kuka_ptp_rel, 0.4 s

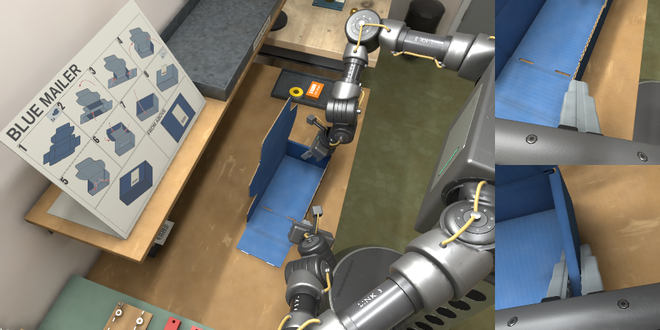R joints 87 7 -127 110 -59 -43 8, 491 -98 42, 47 3 -88, 6 -100 0, 9. L joints 70 64 -118 134 -6 -24 44, 370 184 102, 34 -65 -68, -94 -26 -22, 0. Torso joints 767. Base. Camera 269 705 1073, 29 -52 -80, -87 -50 0

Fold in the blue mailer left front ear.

R: PTP_REL {A1 0.00, A2 0.09, A3 -0.03, A4 0.11, A5 0.05, A6 -0.10, A7 -0.01}
R: GRIP(0.0)
L: PTP_REL {A1 1.71, A2 -7.41, A3 0.08, A4 -6.83, A5 -6.89, A6 -4.82, A7 5.13}
